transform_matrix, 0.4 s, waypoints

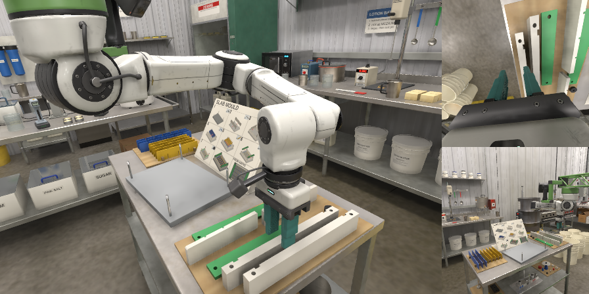R 589 -239 161, 0 0 -100, 1 100 0, 35. Base. Camera 301 -525 526, 46 79 -39, 84 -53 -7
matrix: -1.000 0.010 -0.005 0.589 0.010 1.000 -0.001 -0.239 0.005 -0.001 -1.000 0.161; gripper: 0.035
base: 0.000 0.000 0.000

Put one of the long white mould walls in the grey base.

matrix: -1.000 0.019 -0.004 0.676 0.019 1.000 -0.001 -0.178 0.004 -0.001 -1.000 0.090
